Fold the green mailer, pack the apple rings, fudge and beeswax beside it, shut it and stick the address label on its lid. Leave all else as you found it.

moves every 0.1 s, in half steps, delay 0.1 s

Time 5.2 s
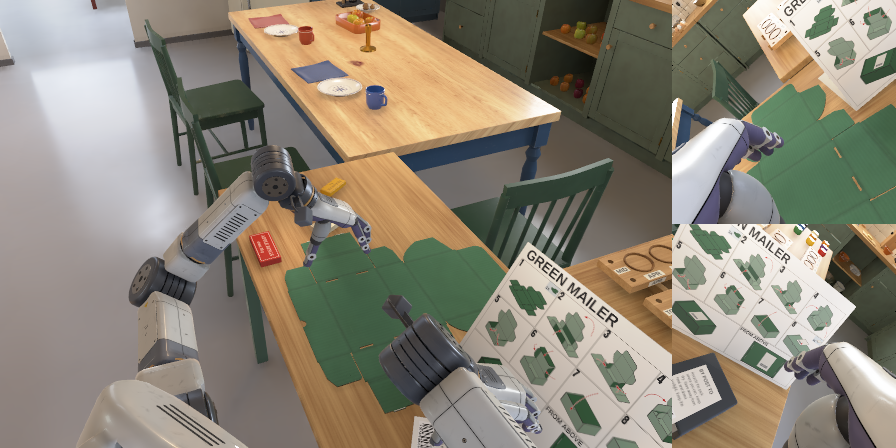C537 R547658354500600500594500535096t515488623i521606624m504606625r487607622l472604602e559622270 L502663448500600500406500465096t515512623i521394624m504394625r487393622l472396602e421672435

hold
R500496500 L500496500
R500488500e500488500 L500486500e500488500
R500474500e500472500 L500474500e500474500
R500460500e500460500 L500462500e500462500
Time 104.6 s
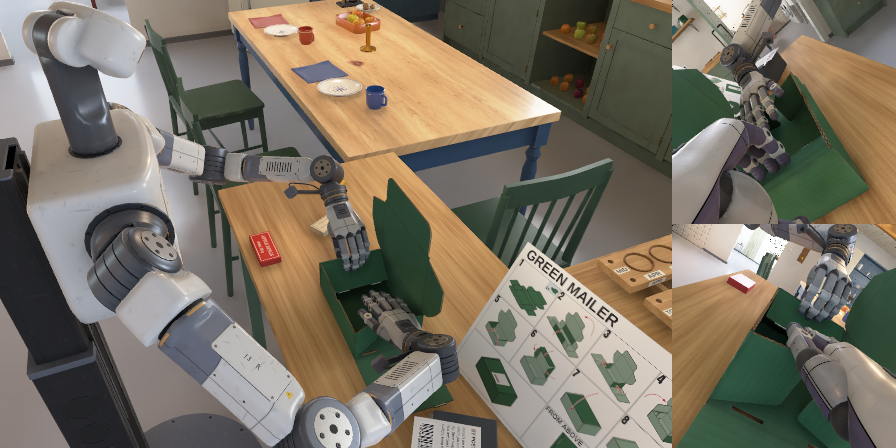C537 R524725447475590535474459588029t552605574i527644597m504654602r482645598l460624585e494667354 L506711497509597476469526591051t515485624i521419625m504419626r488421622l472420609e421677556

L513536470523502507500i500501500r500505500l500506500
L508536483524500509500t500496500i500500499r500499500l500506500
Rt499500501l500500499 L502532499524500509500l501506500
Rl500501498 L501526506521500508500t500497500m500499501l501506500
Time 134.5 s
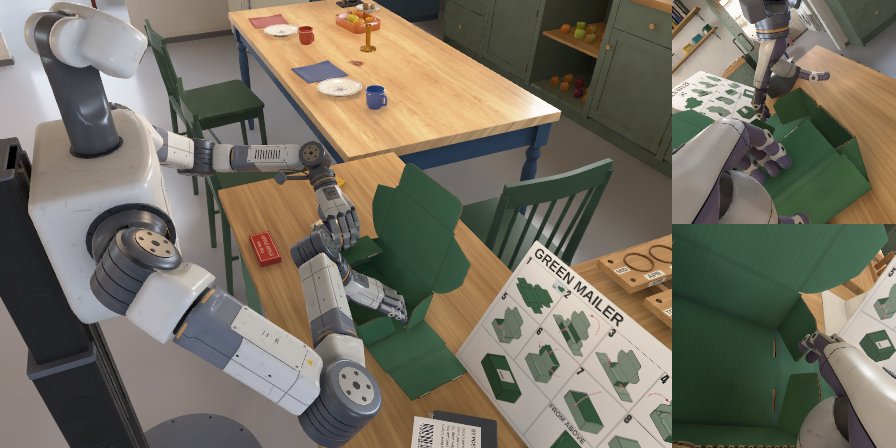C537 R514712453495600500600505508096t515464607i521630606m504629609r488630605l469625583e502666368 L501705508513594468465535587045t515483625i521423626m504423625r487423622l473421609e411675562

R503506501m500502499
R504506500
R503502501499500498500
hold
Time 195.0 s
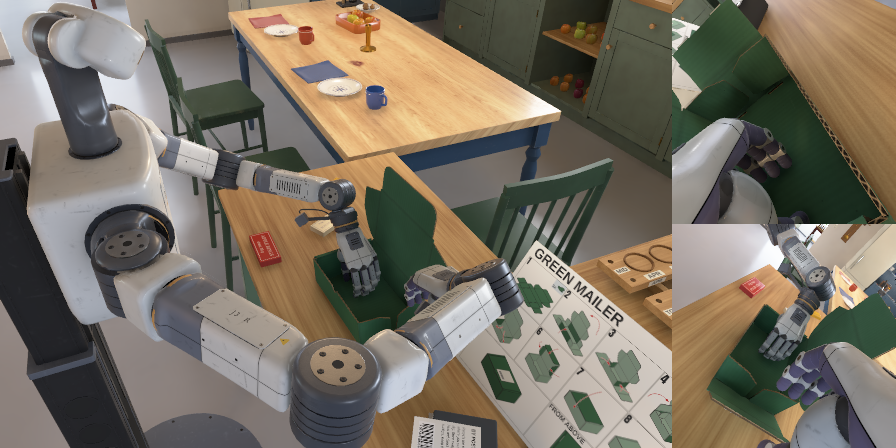C537 R541680425493598516457483589050t515514624i521579625m504579625r488580622l473582610e501625342 L511723490501600500457500590044t515482623i521423625m504424625r488423621l472421610e431677550

R515524474
R515526474
R514530477497500499500
R514532481
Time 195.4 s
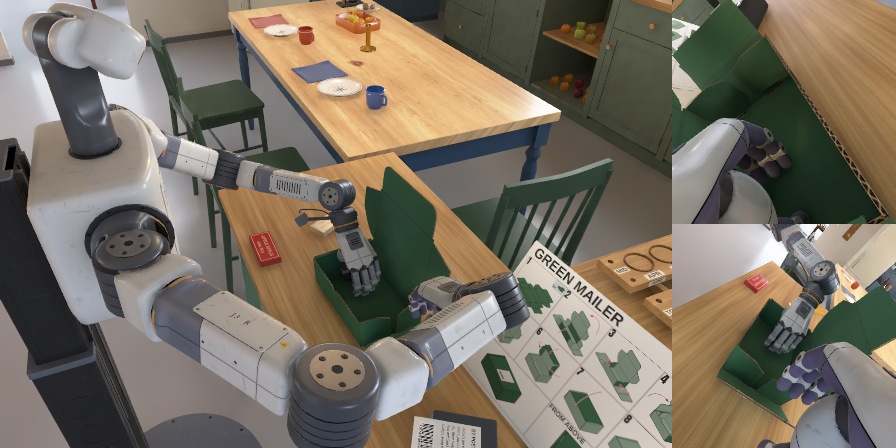C537 R543685419493599515457483589050t515514624i521579625m504579625r488580622l473582610e501627341 L511723490501600500457500590044t515482623i521423625m504424625r488423621l472421610e431677550

R510538487
R508542492
R505544498e506510508
R504546500
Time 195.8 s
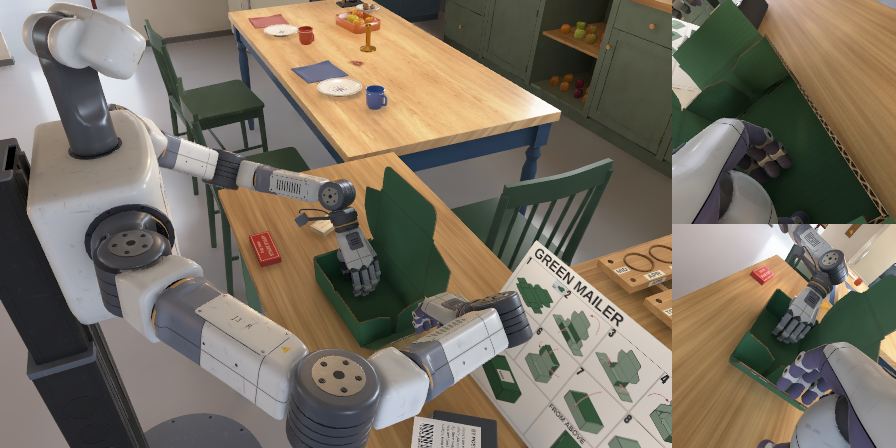C537 R545692417493599514457484589050t515514624i521579625m504579625r488580622l473582610e501629342 L511723490501600500457500590044t515482623i521423625m504424625r488423621l472421610e431677550

R503546503
R502546504503500501500
R496538515516500506500
R489528529531500515500
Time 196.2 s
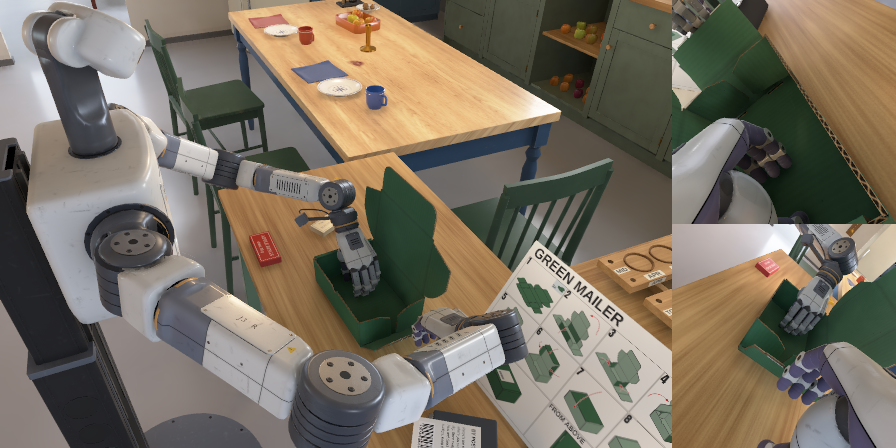C537 R545701417493598516457482589049t515514624i521579625m504579625r488580622l473582610e502633344 L511723490501600500457500590044t515482623i521423625m504424625r488423621l472421610e431677550

R482508543531500517500e497544508
R479488553525500513500e493544505
R475474559517500508500e497524503
R475472559509500505500
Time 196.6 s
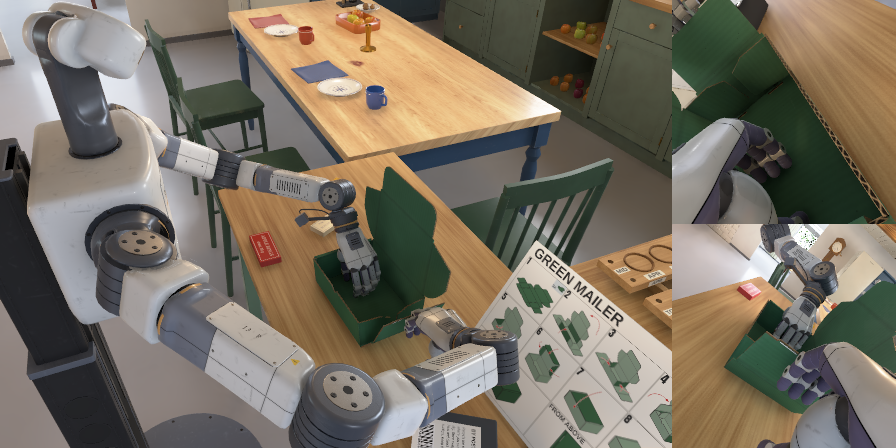C537 R540701427483592535460461583050t515514624i521579625m504579625r488580622l473582610e501641345 L511723490501600500457500590044t515482624i521423625m504424625r488423621l472421610e431677550

R474474561
R473478562503500501500
R471486563m500501501
R472492565
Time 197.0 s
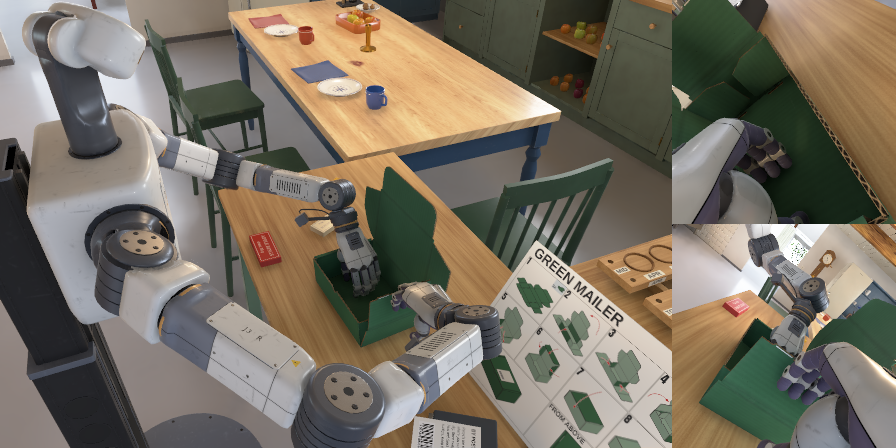C537 R534696439482591538461458582049t515514624i521579625m504579625r488580622l473582610e502641347 L511723490501600500457500590044t515482624i521423625m504424625r488423621l472421610e431677550

R473510562e512506523
R475530559m500502500e515510530
R481550546496500500500
R487560534489500496500
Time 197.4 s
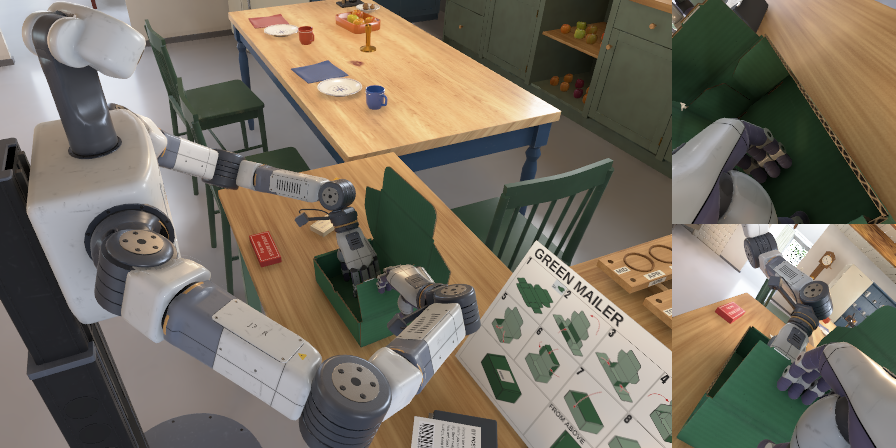C537 R528698451482591538460458582050t515514624i521579625m504580626r488580622l473582610e505643353 L511723490501600500457500590044t515482624i521423625m504424625r488423621l472421610e431677550

R491564526481500491500
R494560520475500487500m500499500
R497540514481500491500m500498500
R501516506491500495500
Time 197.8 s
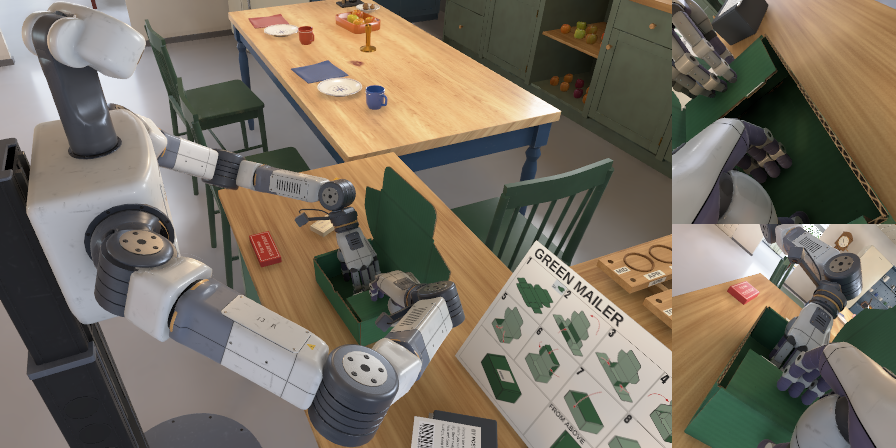C537 R526710456488596525458472586051t515514624i521579625m504581625r488580622l473582610e508644358 L511723490501600500457500590044t515482624i521423625m504424625r488423621l472421610e431677550

hold
Rm500498500
hold
R503510501495500498500t500505500i500495500m500499500r500495500l500497500
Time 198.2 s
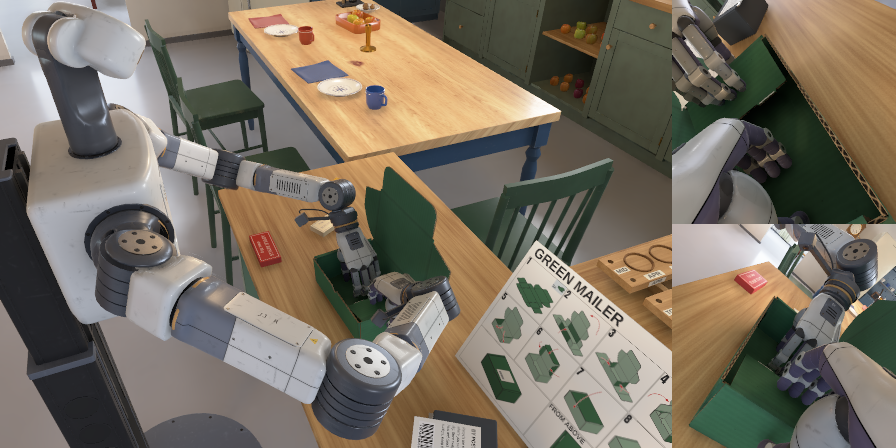C537 R526711456489596524458474587051t515515624i521579625m504581625r488580622l473582610e508644358 L511723490501600500457500590044t515482623i521423625m504424625r488423621l472421610e431677550

R503522503487500495500
R502532504481500491500i500501500r500495500l500497500e515482524
R503536503478500490500t500504500r500495500l500497500
R503534501478500490500t500504500m500501500r500499500l500497500
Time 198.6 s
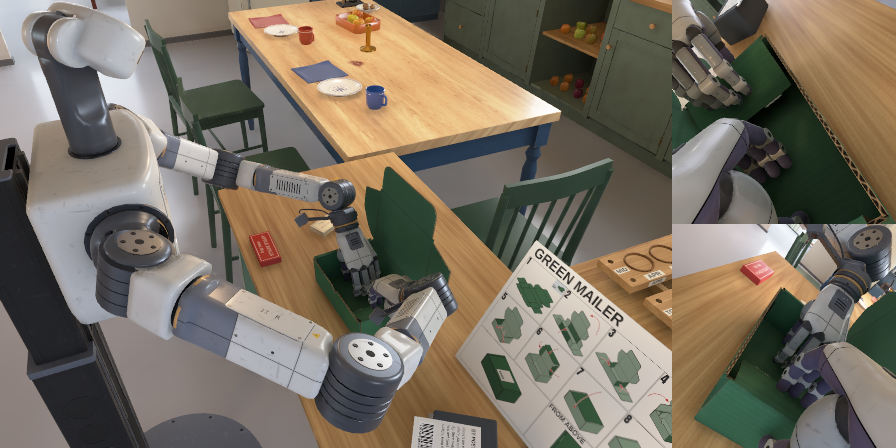C537 R526715456493599515457484589045t515519624i521578625m504580625r488575622l473579610e510641362 L511723490501600500457500590044t515482623i521423625m504424625r488423621l472421610e431677550

R505530496479500492500r500501500l500497500
R507522495482500493500t500504500r500501500l500497500
R507516495t500504500l500497500
R507508495495500498500r500499500l500497500
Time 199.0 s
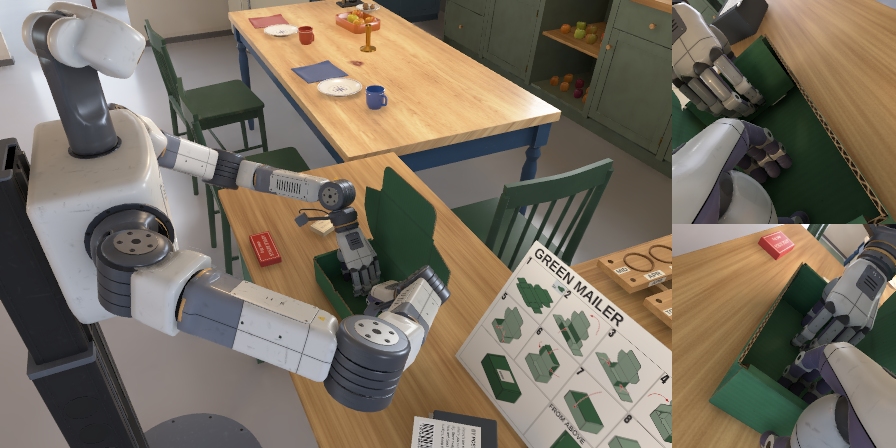C537 R527720455499600502456498590042t515523624i521580625m504581625r488576622l473575610e512638366 L511723490501600500457500590044t515482623i521423625m504424625r488423621l472421610e431677550

R507506491t500503500l500496500
R507504491t499503500r500499500l500496500
R508504492t499503500r500499500l500496500
R507502495t500503500l500500499
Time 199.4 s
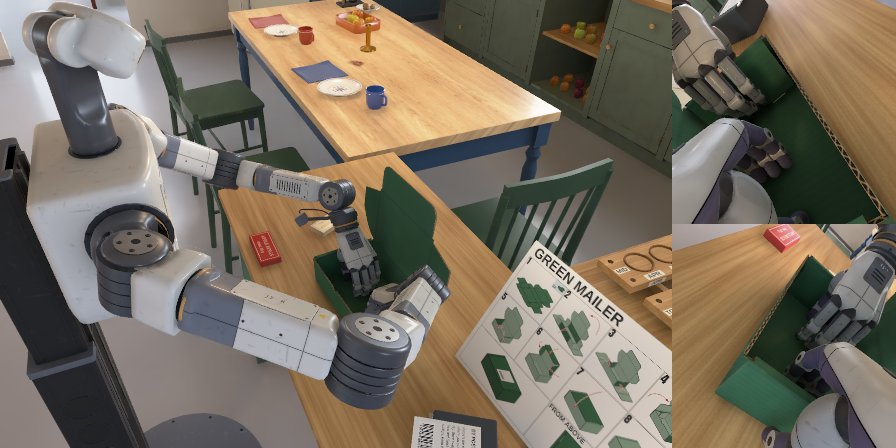C537 R527720453500600501456500590038t515527624i521580625m504581625r487577622l472572610e512638365 L511723490501600500457500590044t515482623i521423625m504424625r488423621l472421610e431677550

R507502495t500503500
R507500495t500503500r500499500
R507500495t500503500r500499500l500499500
Rt500503500r500499500l500499500
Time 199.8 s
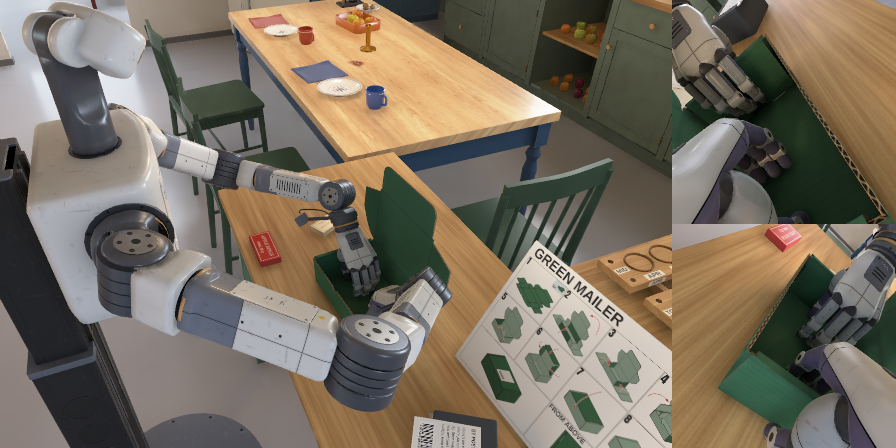C537 R528720452500600500456500590035t515531624i521581625m504581625r487578622l472573609e511639364 L511723490501600500457500590044t515482623i521423625m504424625r488423621l472421610e431677550

R505502498
Rt500503500r500499499
Rt500503500
Rt500503500
Rt500503500i500499500r500499500
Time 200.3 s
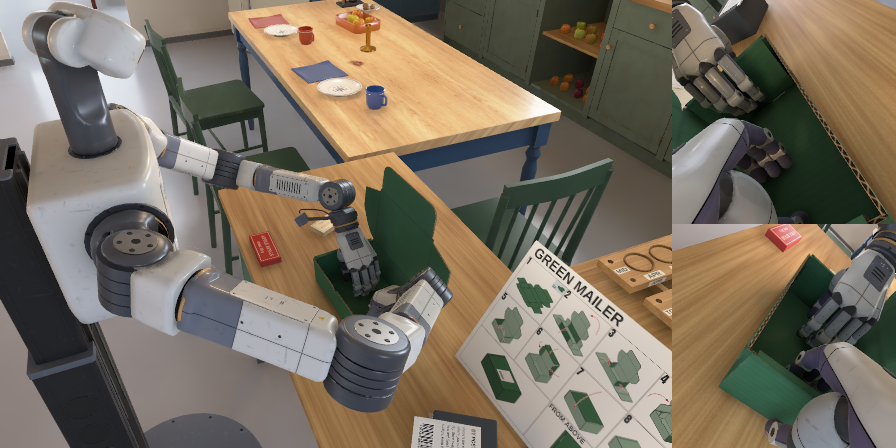C537 R528720452500600500456500590031t515535624i521581625m504582625r487579621l472574609e511639364 L511723490501600500457500590044t515482623i521423625m504424625r488423621l472421610e431677550

Rt500503500r501500500
Rt500503500r501500500
Rt500503500
Rt500503500i500499500
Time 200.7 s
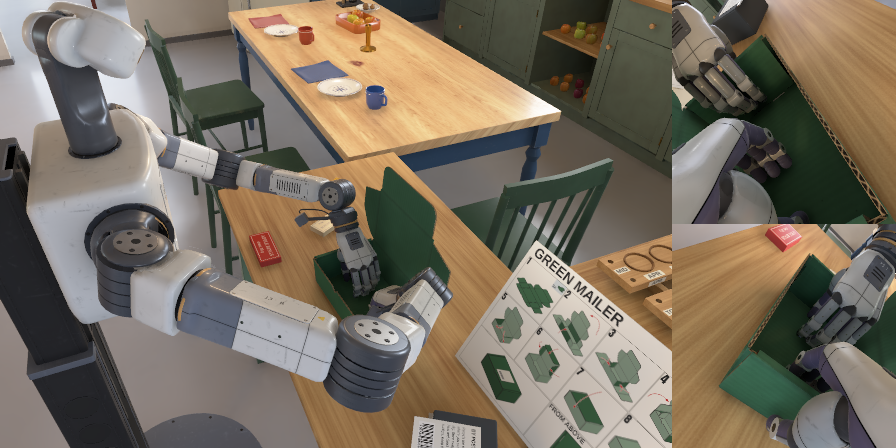C537 R528720452500600500456500590028t515539624i521581625m504582625r488580621l472574609e511639364 L511723490501600500457500590044t515482623i521423625m504424625r488423621l472421610e431677550

Rt500482500i500490500m500490500r499492500l500501500
Ri500488500m500488499r499491500l500502501
Ri500488500m500488499r499491500
Ri499490499m500489498
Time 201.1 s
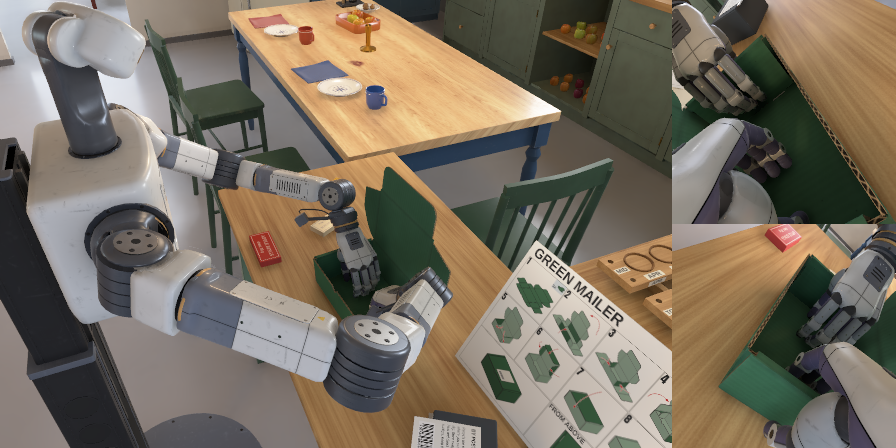C537 R528720452500600501456499590037t515525625i521577626m504577626r487575622l472576609e511639364 L511723490501600500457501590044t515482623i521423625m504424625r488423621l472421610e431677550

Ri499490499r500494499l500499500
Rm500491498
Ri500491499m501491498r501496499 Lt500499500
hold
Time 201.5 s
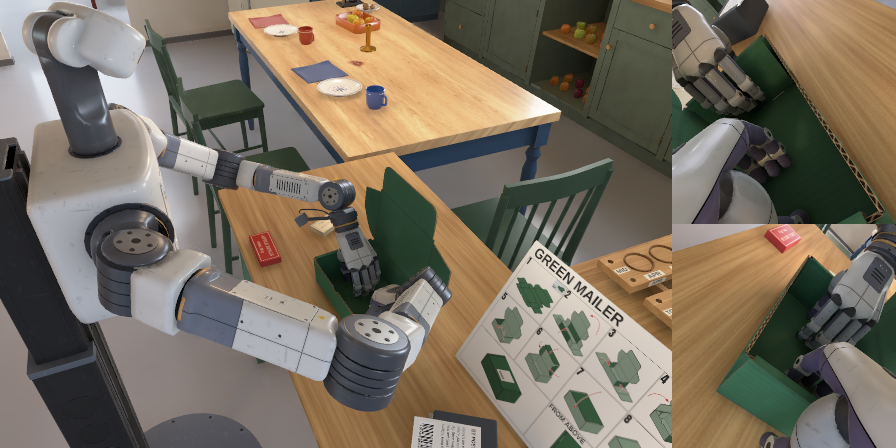C537 R527720452500600501456499590037t515521624i521573626m504573626r487572622l472575610e511639364 L511723490501600500457501590043t515480623i521422625m504423625r488423621l472421610e431677550

Lt500500501
Ri500494498m500494498r500499499
Rt500505500i500496499m500497499r500499500l500496500 Lt500502501
Ri500498500m500499500r500501500 Lt500504501i500501500
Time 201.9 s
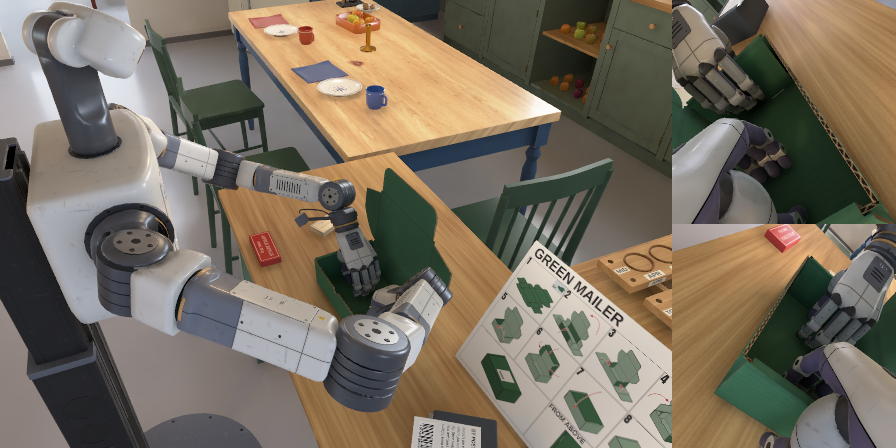C537 R528720452500600501456499590034t515522624i521571625m504571626r488571621l472574610e511639364 L511723490501600500457501590039t515477623i521423625m504424625r488423621l472421610e431677550

Rt500505500i500499500l500496500
Rt500505500i500499500l500495500
Rt500504500m500498499l500495500
Rt500504500l500495500 Lt500505501
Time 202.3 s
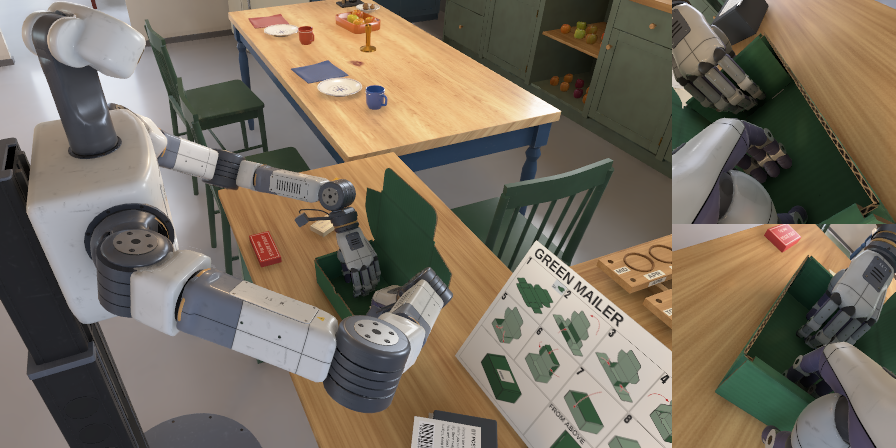C537 R528720452500600501456499590030t516529624i521573626m504573626r488572621l472568610e511639364 L511723490501600500457501590039t515477623i521424625m504424625r488423621l472421610e431677550

Rt499504500r500500501l500494500 Li500500501
Rt499504500m500498499r500500501l500499499
Rt500504500r499500500
Rt500504500r500500499
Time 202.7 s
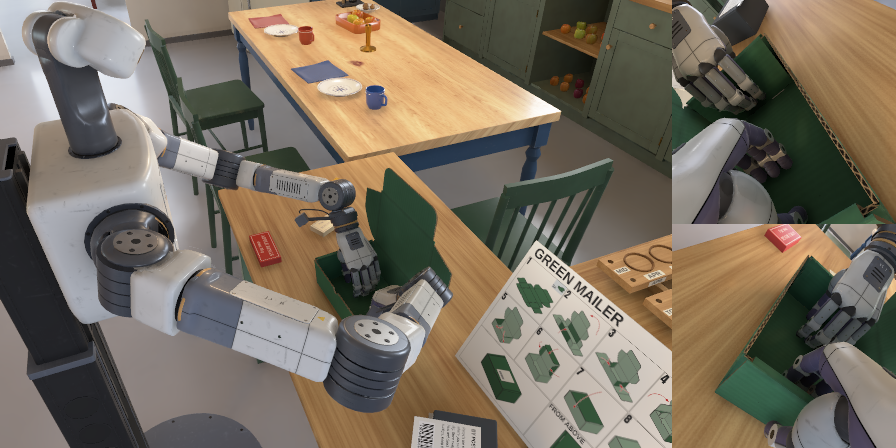C537 R528720452500600501456499590025t515533625i521573626m504573626r487572622l472567609e511639364 L511723490501600499457501590039t515478623i521424625m504424625r488423621l472421610e430677550

Rt500504500m500499500
Rt500504498i500495499m500498499r500499500l500501500
Rt502519492i499486497m500493498r500498500
Rt504532484i499478494m500488496r500496499l500499500
Rt505537480i499475492m500487496r501494499l500497500
Rt505535481
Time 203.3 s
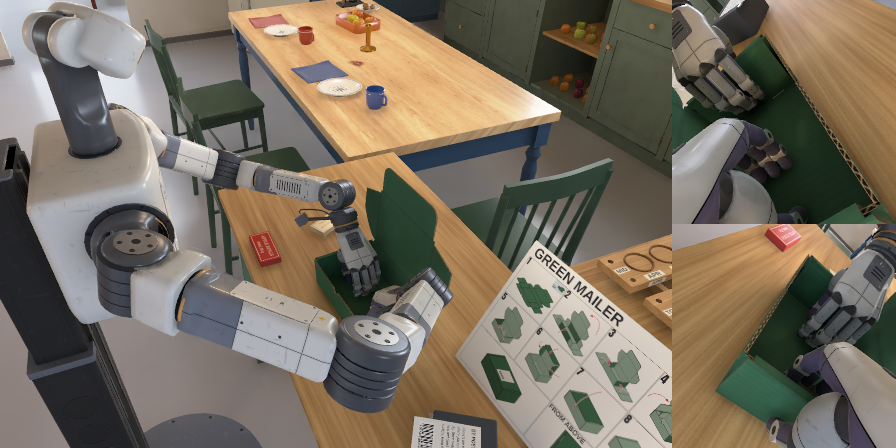C537 R528720451500600501456499590019t515537623i521571626m504572625r487571621l472568609e511639364 L511723490501600499457501590039t515478623i521424625m504424625r488423621l472421610e430677550

Rr500495499
Ri499481494m500492498r500496499
R498496510500500500500t505528484r500497500l500499500
Rm500495499
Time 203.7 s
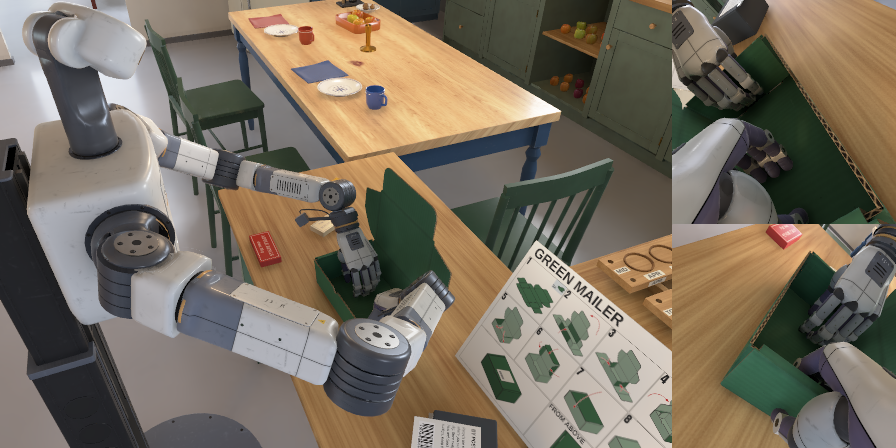C537 R529721450500600500457500590004t515545621i521563624m504564623r488565620l472565609e511639363 L511723490501600500457501590039t515479624i521426625m504424625r488423621l472421610e431677550

Ri499483494m500494498r500498500l500498500
Rt505530483r500497499 L495520504
R502498505 L496494502501496502500
R503500503m501494498l500498500 L497462499501490502500
R504502498i499482493r500497499 L504426494499486498500t500503500i500498500m500499500
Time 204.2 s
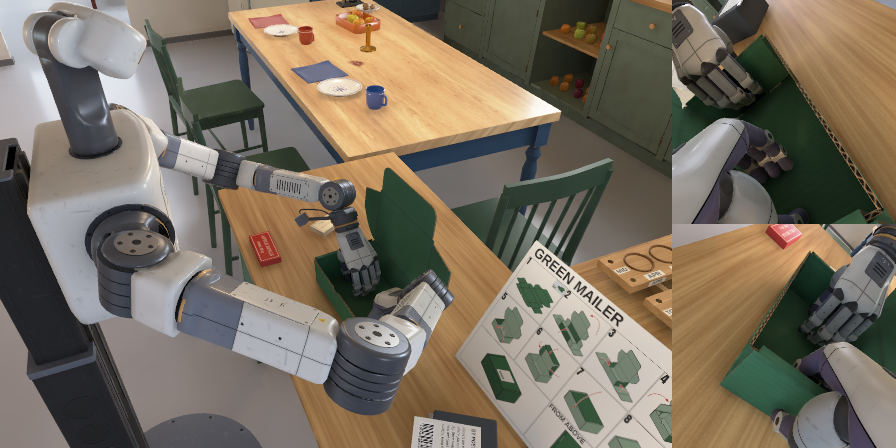C537 R529721451500600500456500590003t515545621i521563624m504564624r488564620l472564609e511639364 L510722490500600500455500590042t515481624i521424626m504424625r488423621l472421610e430676551

L505406491501484497500
L501404487501482497500t500501500
Rl501500500 L500410480498476496500
L492438466498462495500
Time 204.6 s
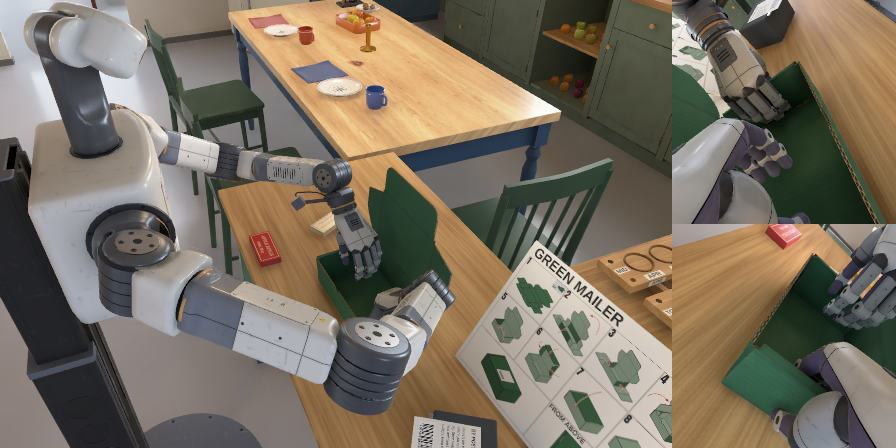C537 R529721450500600500456500590003t515545621i521563624m504564624r488564620l472563609e511639363 L511704488502600500445501583045t515483624i521423625m504423625r488423621l472421610e432672554

Rt504528484r500496499 L482470453498448495500
Rl500498500 L475494443497442493500
L476498441497440493500
L477500442499440492500
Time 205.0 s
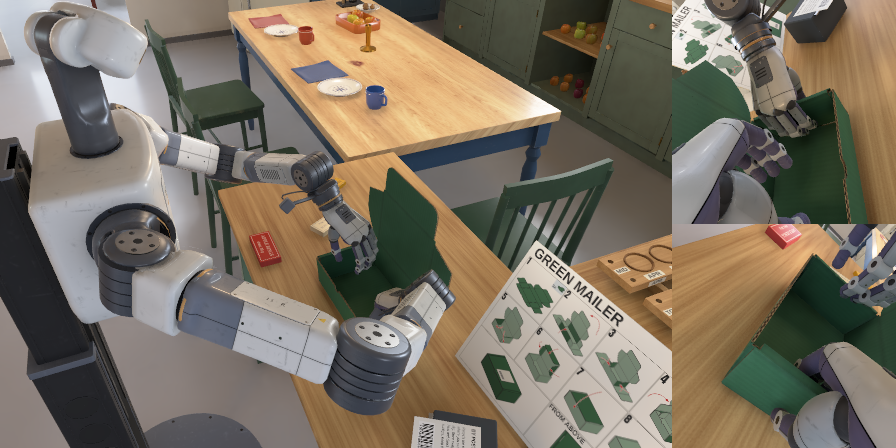C537 R529721450500600500456500590003t515545622i521563624m504564624r487564620l473563609e511639363 L508698479507600499419506559045t515483624i521423625m504423625r488423621l472421610e431677549

Rr501496499l499500500 L476500441498440490500
L477500442498440490500
L477500442496440491500
L483502440499440492500
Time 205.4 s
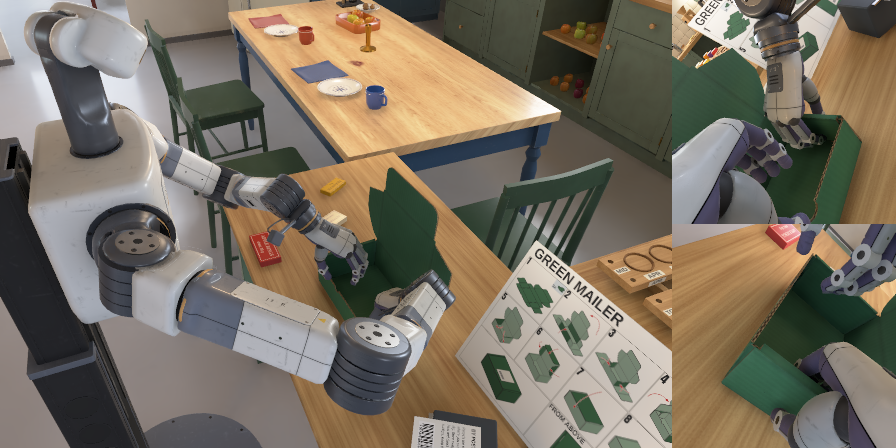C537 R529721450500600500456500590003t515545622i521563624m504564624r488563621l472563609e511639363 L503697467513599501403512520045t515483624i521423625m504423625r488423621l472421610e433688533

L491506439499440492500
L510512437499440492500e532520388
L528518435499442492500e542502392
Rt504527485m500494498r500495498l501500499 L537522440499452494500e552480419
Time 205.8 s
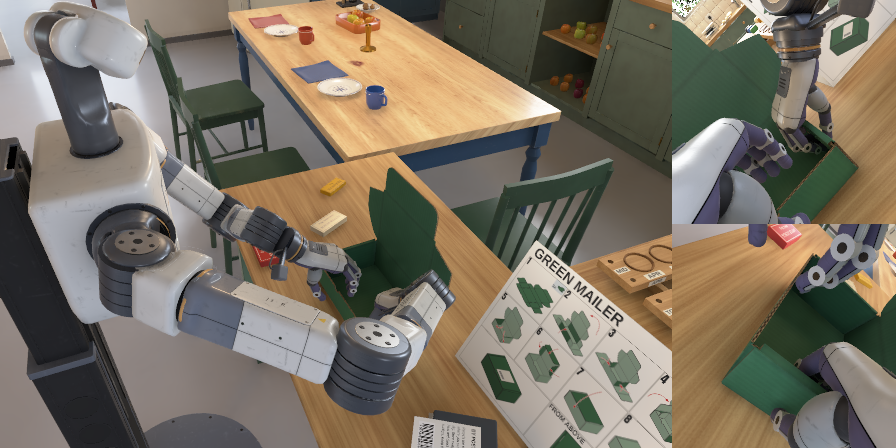C537 R529721450500600500456500590003t515545622i521563624m504564624r488563621l472563609e511639363 L502699454517598505404518477045t515483624i521423625m504423625r488423621l472421610e439692511

L537526449500468496500e551470447
Rt504528485m500493498l501498499 L523518473499484498500e533476477
Rl500499500 L509508490499494498500e514490492
hold
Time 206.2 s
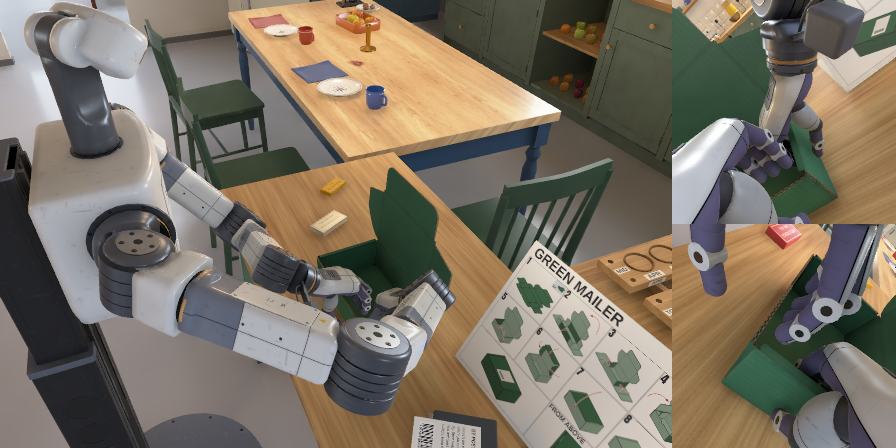C537 R529721450500600500456500590003t515545622i521563624m504564624r488563620l473563608e511639363 L508703446518598509411520458045t515483624i521423625m504423625r488423621l472421610e446688504

hold
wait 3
L499500498
L499498498
hold
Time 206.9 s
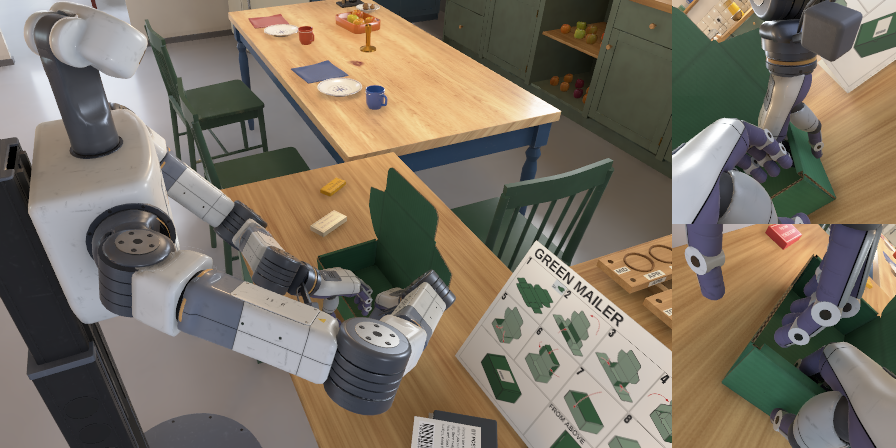C537 R529721450500600500456500590003t515545622i521563624m504564624r487563620l473563609e511639363 L508703446519598509412521458045t515483624i521423625m504423625r488423621l472421610e446688504

hold
hold
L504508500e503496503
Rt503527485m500494498r501495498l500498500 L509514500500498500500e509492507
R501504502 L507518501e510492509
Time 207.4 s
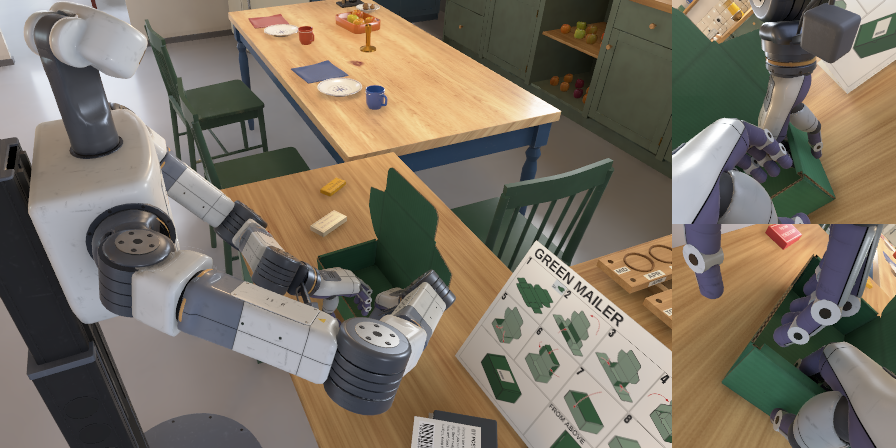C537 R529721450500600500456500590003t515545622i521563624m504564624r488563620l473563609e511639363 L508703445519598509412521458045t515483624i521423625m504423625r488423621l472421610e447687504

R500506500 L504518500e508492509
L500518500e507492510
L500520500e505494511
L501526502e504496509
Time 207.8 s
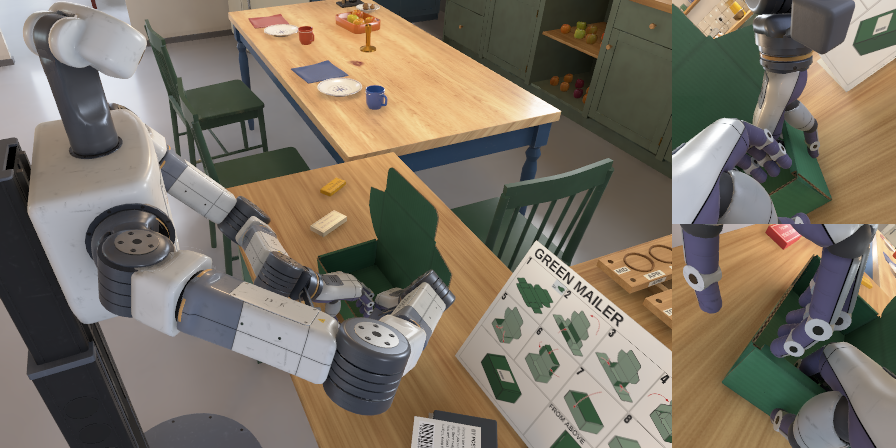C537 R529721450500600500456500590003t515545622i520563624m504564624r488563620l472563609e511639363 L509705445520598509412522458046t515483624i521422625m504423625r488423621l472421610e449685506

L503530501e504496509
L502532504e504494509
L502534504i501502501e504496509
L503534503e501500506
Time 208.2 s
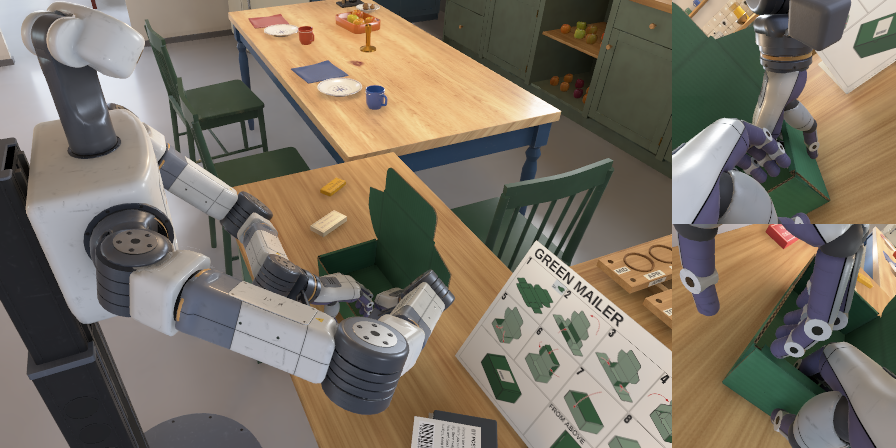C537 R529721450500600500457500590004t515545622i520563624m504564624r488563620l472563609e511639363 L509706445523597509413524457046t515483624i520422624m504423625r488423621l472421610e451683508

hold
Li502503502
hold
Rt504526486 Li502504502
